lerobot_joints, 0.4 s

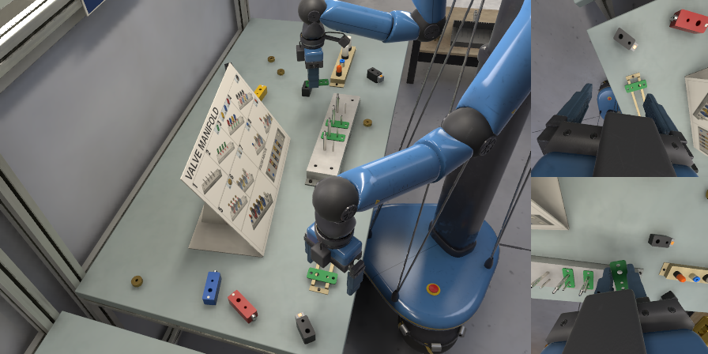R joints 23 -16 126 -1 -110 2, 306 -312 127, 0 -1 -100, -42 -91 1, 28. L joints 7 28 74 0 -102 11, 597 276 139, 0 0 -100, 30 -96 0, 94. Torso joints 831. Base. Camera 866 688 953, -24 -64 -73, -90 43 -9
{"right_j1.pos": 22.6, "right_j2.pos": -16.2, "right_j3.pos": 126.4, "right_j4.pos": -0.6, "right_j5.pos": -110.2, "right_j6.pos": 1.8, "right_grip.pos": 29, "left_j1.pos": 6.7, "left_j2.pos": 27.9, "left_j3.pos": 74.4, "left_j4.pos": 0.1, "left_j5.pos": -102.4, "left_j6.pos": 10.5, "left_grip.pos": 100, "t1.pos": 830.5, "forward.pos": 0.0, "left.pos": 0.0, "turn_left.pos": 0.0}

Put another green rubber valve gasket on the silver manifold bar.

{"right_j1.pos": 9.5, "right_j2.pos": -25.2, "right_j3.pos": 133.2, "right_j4.pos": 0.0, "right_j5.pos": -108.1, "right_j6.pos": 32.8, "right_grip.pos": 0, "left_j1.pos": 6.7, "left_j2.pos": 28.0, "left_j3.pos": 74.2, "left_j4.pos": 0.1, "left_j5.pos": -102.3, "left_j6.pos": 10.6, "left_grip.pos": 100, "t1.pos": 830.5, "forward.pos": 0.0, "left.pos": 0.1, "turn_left.pos": 0.0}
